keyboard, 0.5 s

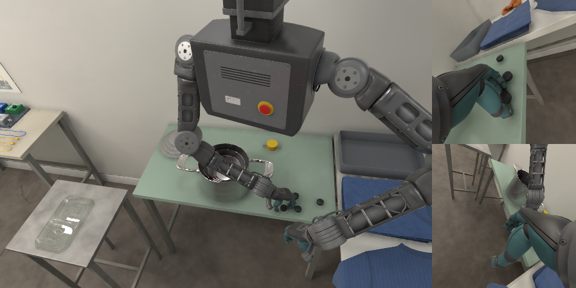R 175 957 418, 10 99 -14, -54 17 82, 79, tips 15 0 124, 21 93 125, 4 94 126, -12 94 122. L 184 1156 699, 1 100 -2, -96 1 -30, 49, tips 15 -14 125, 23 -78 125, 6 -78 125, -10 -40 66. Base. Camera 1171, -8 71 70, 99 11 0

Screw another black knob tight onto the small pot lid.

R> x1 L> r2 w1 x9 thumb 0 -5 -1 index 0 4 0 middle 0 5 0
